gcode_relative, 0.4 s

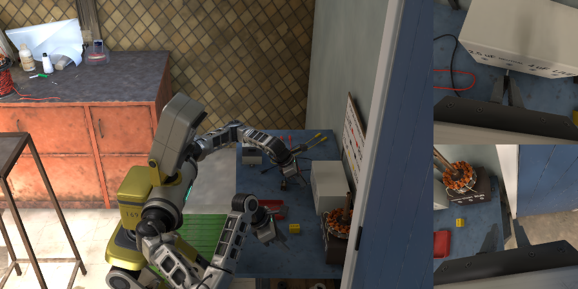R 460 -167 970, 55 15 -82, 25 -97 0, 31. L 492 305 834, 54 9 -84, 17 -99 0, 11. Base. Camera 521 -1236 2090, -19 80 -57, 98 21 -4

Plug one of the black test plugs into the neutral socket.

T2 G91 G1 X3.2 Y-0.5 Z0.8 A0.0 B0.0 C0.0 S0.0
